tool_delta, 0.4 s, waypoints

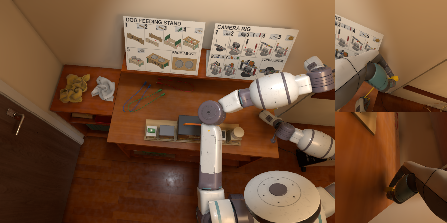R 697 1381 539, 44 76 47, -72 -1 69, 2, tips 21 42 153, 24 75 155, 9 54 82. L 739 867 559, 76 65 8, 28 -22 -93, 0, tips 22 -44 153, 24 -72 155, 9 -56 79. Base. Camera 2181, 1 93 38, 100 -1 0

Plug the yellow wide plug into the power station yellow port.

R465499452499500498498t502511497i502489497m500501498 L485478495501499511501t504476491i504524491m500500500 B500500500
